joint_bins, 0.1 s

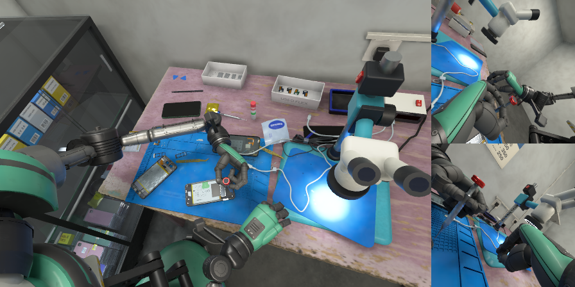R joints 24 21 -62 106 -42 -54 67, 495 46 50, 61 10 -79, 76 24 61, 0, tips 13 40 123, 21 48 125, 4 50 125, -12 51 122, -28 53 109. L joints 31 40 -33 71 131 -86 -16, 410 146 94, -71 -69 -14, -70 71 2, 0, tips 17 -38 105, 19 -55 107, 7 -45 63, -10 -43 56, -22 -41 51. Torso joints 245. Camera 362 -77 694, 13 52 -84, 88 -45 -15

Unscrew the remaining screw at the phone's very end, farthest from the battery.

128 128 128 128 128 128 128 1 128 128 128 128 128 128 128 128 128 128 128 128 128 128 128 135 123 125 119 125 118 126 0 129 129 128 129 128 127 128 128 128 128 128 128 128 128 128 128
